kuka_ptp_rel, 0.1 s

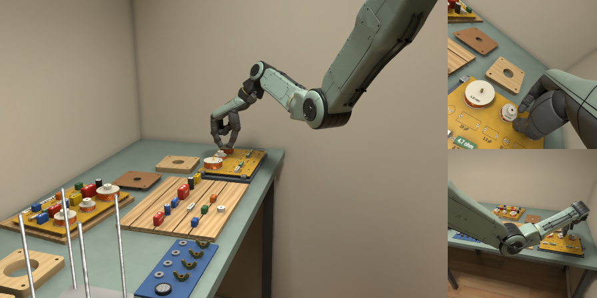R joints 43 33 70 27 -78 -48, 634 -380 76, 0 0 -100, 100 9 0, 4, tips 20 40 149, 21 72 150, 8 53 90, -13 48 80. Torso joints 669. Camera 57 906 503, 39 -87 -30, -91 -41 -1

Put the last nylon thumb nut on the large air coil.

PTP_REL {A1 -0.84, A2 -2.64, A3 5.05, A4 -0.89, A5 -1.37, A6 2.60}
GRIP(3.6)
